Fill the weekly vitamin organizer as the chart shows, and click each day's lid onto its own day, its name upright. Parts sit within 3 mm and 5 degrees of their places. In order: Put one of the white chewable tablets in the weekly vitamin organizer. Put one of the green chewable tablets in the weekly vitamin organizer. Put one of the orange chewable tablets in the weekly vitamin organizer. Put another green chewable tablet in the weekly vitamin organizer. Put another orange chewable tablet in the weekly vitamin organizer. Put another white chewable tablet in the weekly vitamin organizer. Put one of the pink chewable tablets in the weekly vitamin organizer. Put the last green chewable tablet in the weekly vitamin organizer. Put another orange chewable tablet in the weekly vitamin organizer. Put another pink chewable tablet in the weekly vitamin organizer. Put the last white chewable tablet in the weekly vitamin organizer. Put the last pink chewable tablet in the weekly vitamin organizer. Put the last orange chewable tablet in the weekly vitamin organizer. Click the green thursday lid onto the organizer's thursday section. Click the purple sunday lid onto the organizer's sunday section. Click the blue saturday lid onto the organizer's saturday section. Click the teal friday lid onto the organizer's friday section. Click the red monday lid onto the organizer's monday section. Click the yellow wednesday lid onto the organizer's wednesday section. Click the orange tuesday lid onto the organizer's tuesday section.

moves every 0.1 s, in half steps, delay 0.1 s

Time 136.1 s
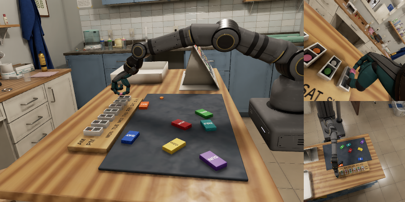C520 R459571478500600500406500533006t514525590i515550592m506537558e559512447

R501510498
R500508500
hold
hold
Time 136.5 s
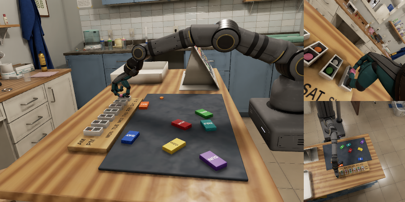C520 R459572478500600500406500533006t514525590i515550592m506537558e559512447

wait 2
Rt500501500i500498499
Rt500501500i500499500
Rt500499500i500501500
Rt500498500i500502500
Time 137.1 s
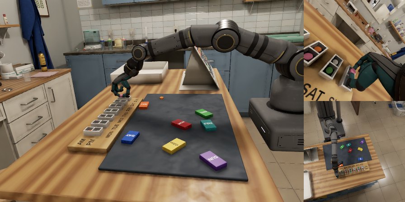C520 R459572478500600500406500533006t514525591i515550592m506537558e559513447

Rt500497500i500503500
Rt500497500i500503500
Rt500495500i499508500m500500502
Rt500498500i499509500m500500503
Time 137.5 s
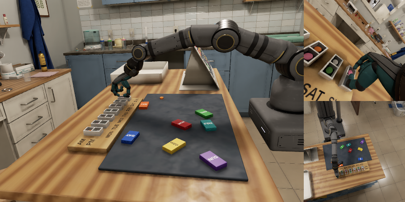C520 R459572478500600500406500533010t514522591i515552592m506537558e559513447

Ri499508499m500500504
Ri500502500
Ri500499500
Ri500498500
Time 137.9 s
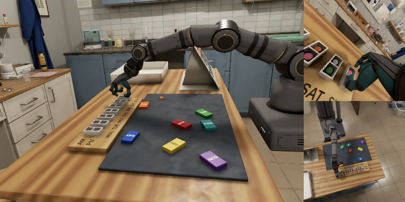C520 R459572478500600500406500533016t514520591i514560592m506537562e559513447

Ri500498500
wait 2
R513482501t499497500i499503500
R530466503
R573462505
